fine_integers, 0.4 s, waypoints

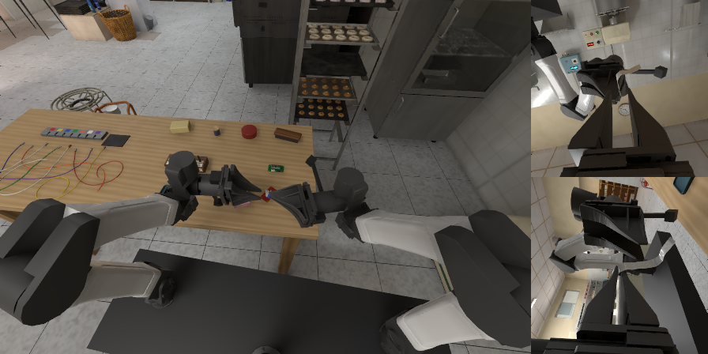R 314 39 191, -31 95 -2, 7 0 -100, 4. L 323 85 164, 13 -99 -2, 99 13 10, 21. Camera 27 12 648, 59 10 -80, 16 -99 0
31353,3906,19116,-15684,-3015,1946,418,32261,8522,16433,11773,12148,-10318,2100

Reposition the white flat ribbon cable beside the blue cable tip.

31375,3898,19115,-15686,-3009,1944,78,32176,7502,16402,11984,12105,-10643,2100
